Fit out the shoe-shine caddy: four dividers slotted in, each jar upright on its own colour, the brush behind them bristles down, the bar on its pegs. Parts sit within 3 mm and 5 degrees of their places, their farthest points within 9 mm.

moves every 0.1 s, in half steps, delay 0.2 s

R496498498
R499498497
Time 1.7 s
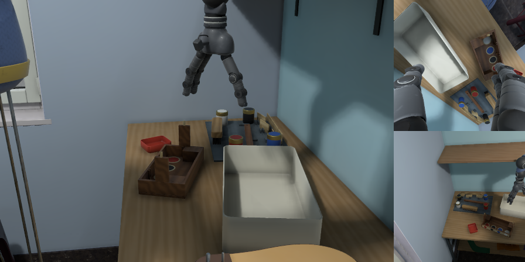C520 R511575527500600500425500566152t500408677i515590678m485590678e557446441

R501496494 B501501502
R502496487500502500500 B501501504
R503498484 B502501505
R506498478500504500500 B502502507
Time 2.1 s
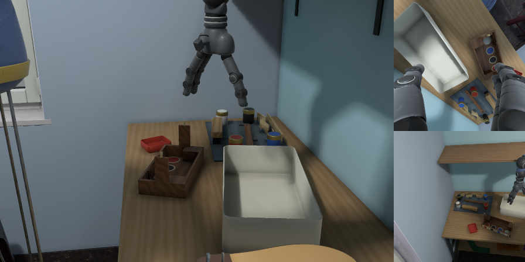C520 R511575527500600500425500566152t500408677i515590678m485590678e558446440

R510498474 B503503509
R510498469500504500500 B504503511
R513496464498506499500 B504504512
R515498459498506499500 B504504514
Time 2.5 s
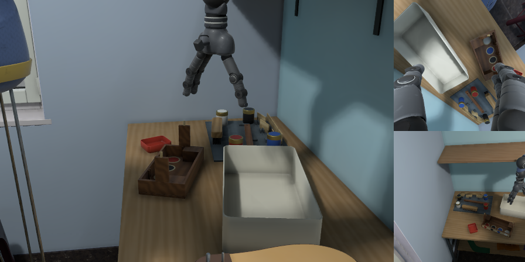C520 R512575527499600500425500566152t500408677i515590678m485590678e559447440

R517498455501506498500e511500448 B505504515
R519496451501506498500e510498441 B506505517
R522496449500508500500e512502437 B506506518
R522498444497508501500 B506506519
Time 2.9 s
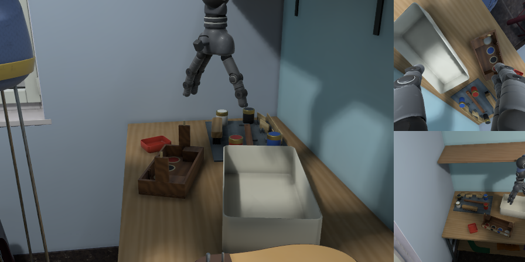C520 R512575527500600500425500566152t500408677i515590678m485590678e561446442

R523496442500508500500 B506506520
R521502437500508500500 B507506521
R524496434500508500500 B507506522
R527496433498508499500e508504422 B507507522
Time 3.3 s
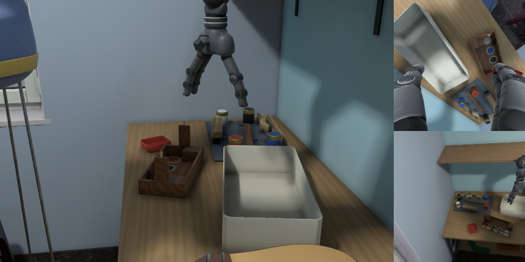C520 R511575526500600500425500566152t500408677i515590678m485590678e563448442

R527498433498510499500e508506418 B508507523
R525496432500510500500e506506412 B508507523
R528498431500510500500e506510408 B508507524
R527498429498510499500 B508507524
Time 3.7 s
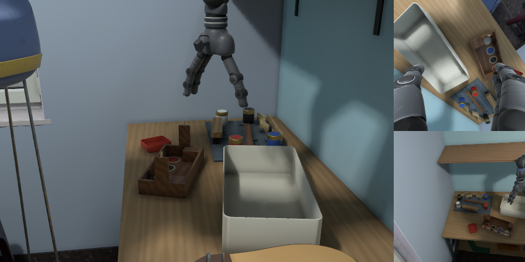C520 R512575526500600500425500566152t500408677i515590678m485590678e564448442

R529498430498510499500 B508507523
R529496430500510500500 B507507523
R526496431500510500500 B507507524
R525498432499508497500 B508507523
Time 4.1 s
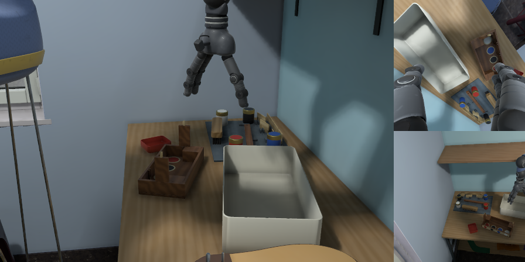C520 R512575526499600500425499567152t500408677i515590678m485590678e564452440

R524498434499508497500 B508507522
R525498439498508499500 B507507522
R525498439498508499500 B506506521
R522498440500508500500 B506506520
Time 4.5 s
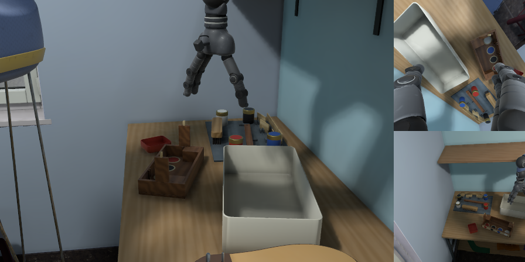C520 R511575526500600500425500566152t500408677i515590678m485590678e563456439

R520498443500508500500 B506506519
R520496448500508500500 B506505517
R518496453498506499500 B506504516
R516498457498506499500 B505504515
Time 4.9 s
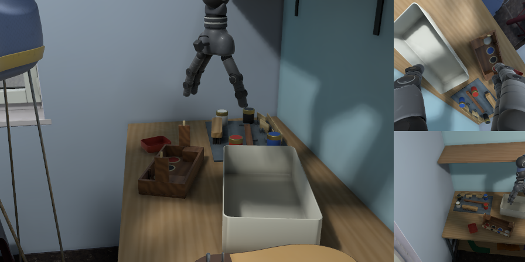C520 R511575526500600500425500566152t500408677i515590678m485590678e561460436

R516498461500506500500 B504504513
R513498464500506500500 B504504512
R509496467 B504503511
R507498475499502497500 B503503509
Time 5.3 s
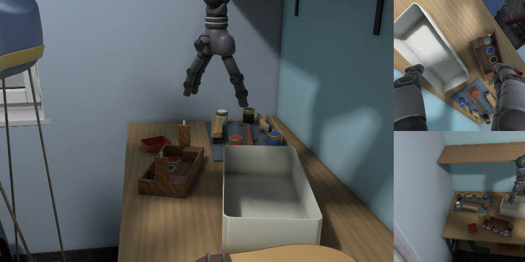C520 R511575526499600500425500567152t500408677i515590678m485590678e559463435

R507498481501502498500 B502502507
R503498484500502500500 B501501505
R502496487500502500500 B501501503
hold
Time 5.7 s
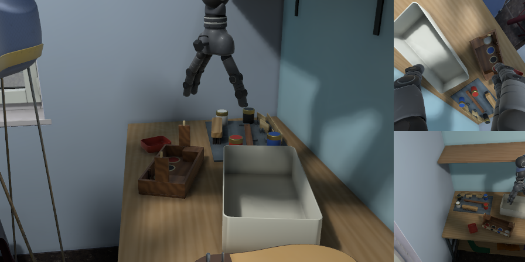C520 R511575526500600500425500566152t500408677i515590678m485590678e558465434

hold
hold
B501501504
B504504513
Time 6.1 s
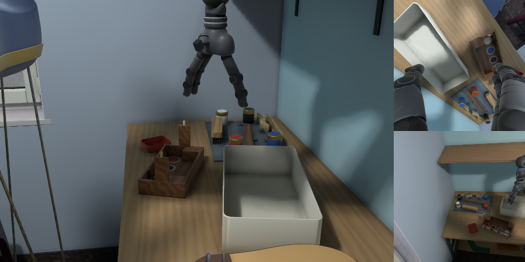C520 R511575526500600500425500566152t500408677i515590678m485590678e557465434

B508507523
B511509533
B514512543
B517515552
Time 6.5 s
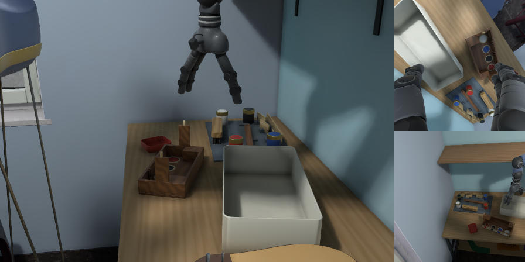C520 R505575539500600500421500561152t500408677i515590678m485590678e557465451

R498498499 B519518560
B521520567
B522521571
B523522575
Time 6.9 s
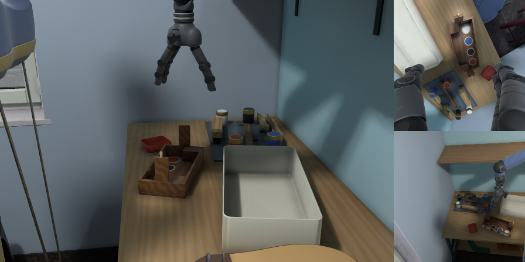C520 R483575574500600500411500546152t500408677i515590678m485590678e550465496

B525524579
B525524579
B524523578
B524523577
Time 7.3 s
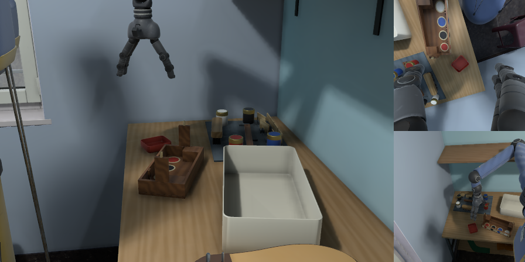C520 R445575612500600500403500524152t500408677i515590678m485590678e529465551

B523522574
B522520568
B520518562
B517516554
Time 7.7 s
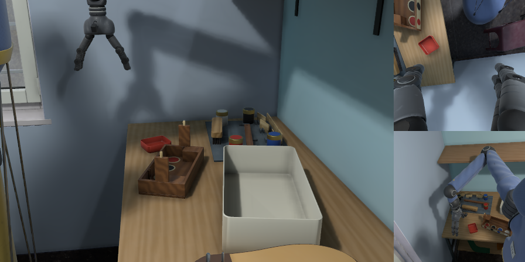C520 R402575639500600500400500502152t500408677i515590678m485590678e497465598

B515514547
B512511537
B508508527
B505505516
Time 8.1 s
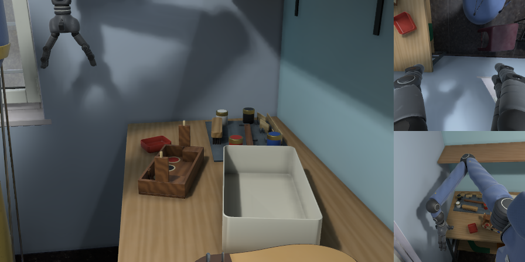C520 R371575651501600500401501488152t500408677i515590678m485590678e471465624

B502502507
hold
hold
hold
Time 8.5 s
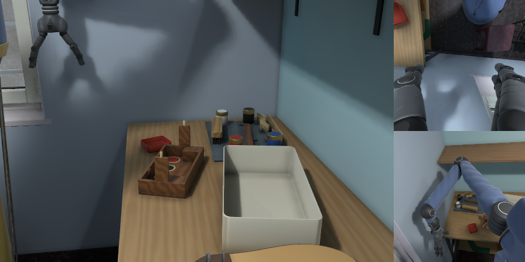C520 R365575653500600500401500485152t500408677i515590678m485590678e466465629

hold
R499496497t500501500i500499500m500499500
R512492497500492500500t500509500i500491500m500491500
R529486496500484500500t500512500i500488500m500488500
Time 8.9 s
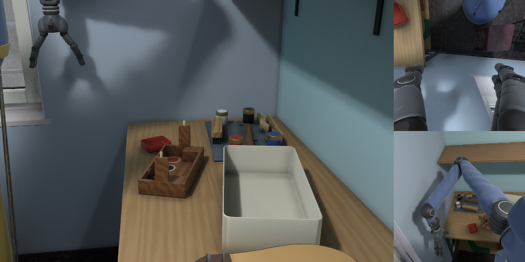C520 R365575653500600500401500485152t500408677i515590678m485590678e466465629

R556478493500470500500t500511499i500489499m500489499
R577472492500458500500t500508499i500490499m500490499e560512411
R576474494502458501500t500506500i500489500m500489500e551496416
R567476494501464498500t500506500i500488500m500488500e543484427
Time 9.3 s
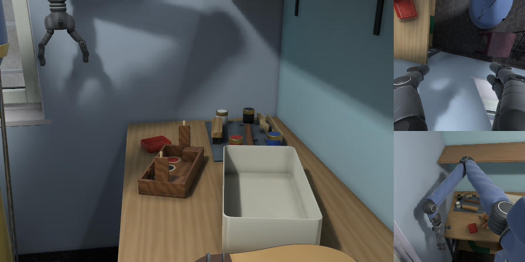C520 R377571652500600500407499464130t500423676i515575678m485575678e475468615

R559476497501466498500t500506500i500488500m500488500e534482437
R563476497501464498500t500507500i500488500m500488500e535482430
R584470495501454498500t500508500i500488500m500488500e541474409
R605464494501442498500t500509500i500488500m500488500e546468393
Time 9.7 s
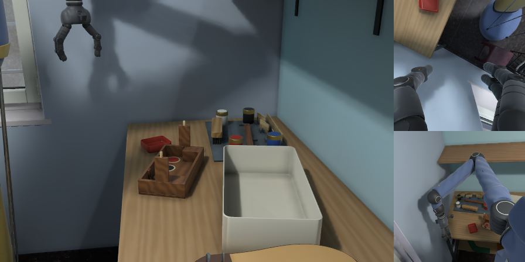C520 R391566651500600500421500439107t500430677i515560678m485560678e483464600

R614460492501438498500t500509500i500488500m500488500e539468390
R617460491501436498500t500509500i500488500m500488500e533466392
R613460494501436498500t500509500i500488500m500488500e525462401
R611462495501436498500t500510500i500488500m500488500
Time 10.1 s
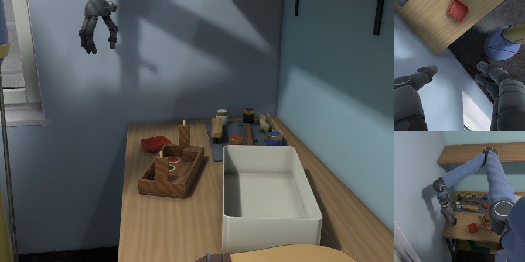C520 R416558650500600500456500410081t500441677i515545678m485545678e491457577

R613460496501436498500t500511500i500488500m500488500
R613460496501436498500t500512500i500488500m500488500
R610462497501438498500t500512500i500494500m500494500
R611462495501438498500t500512500i500495500m500495500
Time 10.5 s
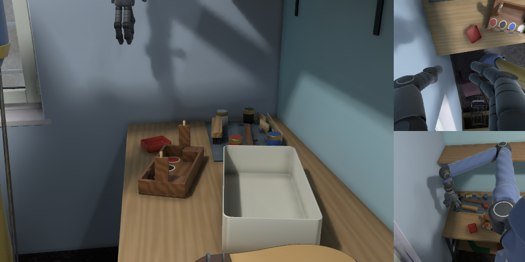C520 R441550649500600500503500400054t500455677i515531678m485531678e494450557

R611462495501436498500t500512500i500496500m500496500
R613460496501436498500i500499500m500499500
R612460498501436498500t500510497i500491498m500491498
R612460498501436498500t500505500i500499500m500499500e496468476
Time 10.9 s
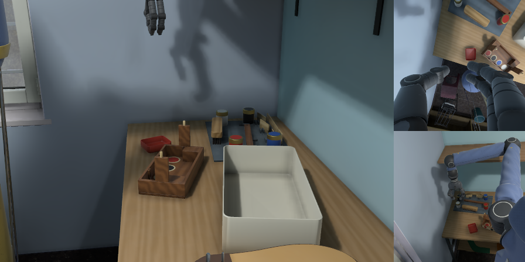C520 R466542648499600500548500412034t500469677i515526678m485526678e494442545

R605462497501438498500t500510497i500493498m500493498e496474485
R593466495501444498500t500499501i500501501m500501501e495476496
R576472498501456498500t500498501i500503501m500503501e494468504
R549480499501470498500i500504501m500504501e489452508
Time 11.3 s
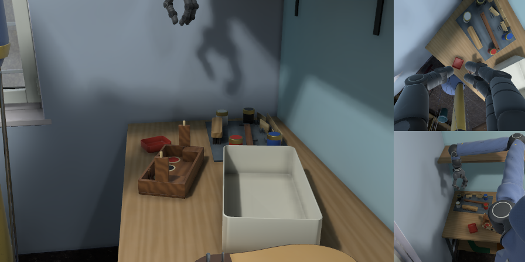C520 R490534647499600500582501443021t500477675i515521677m485521677e493435540

R524488500502482496500e490454513
R504494500
R498496499
hold
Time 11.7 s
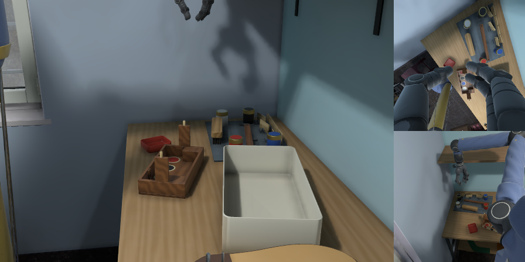C520 R498531647499600500590501456028t500474676i515524678m485524678e491426539

hold
hold
hold
R493496501
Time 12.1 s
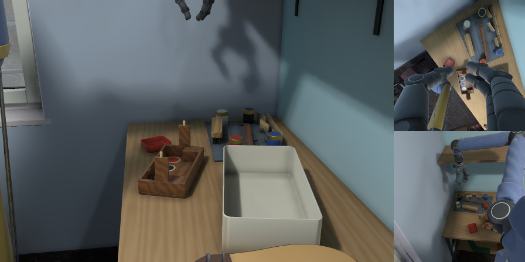C520 R498531647500600501590501456028t500474676i515524678m485524678e491426539

R490494502
hold
hold
hold
